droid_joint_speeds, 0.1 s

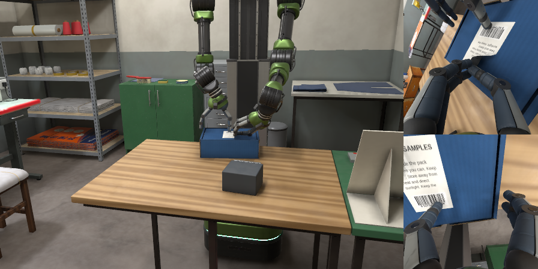R joints -13 5 96 34 -95 100, 481 -83 906, 2 -10 -99, 13 -99 10, 112, tips 0 -63 146, 12 66 146, -12 66 147. L joints -5 33 45 17 -104 -74, 565 27 911, -21 -81 -55, -46 58 -67, 0, tips 0 4 145, 12 -6 146, -12 -4 146. Torso joints 739. Base. Camera 1974 223 1344, -93 -23 -30, -23 97 -2

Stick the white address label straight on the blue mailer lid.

[0.03, 0.25, -0.33, 0.00, 0.05, -0.07, 0.09, 0.000, 0.000, 0.000, 0.000, 0.000, 0.000, 0.000, 0.000, 0.000, 0.00, 0.02, -0.03, 0.00, 0.01, 0.00, 1.00, 0.000, 0.000, 0.000, 0.000, 0.000, 0.000, 0.000, 0.000, 0.000, 0.000, 0.000, 0.000, 0.00]
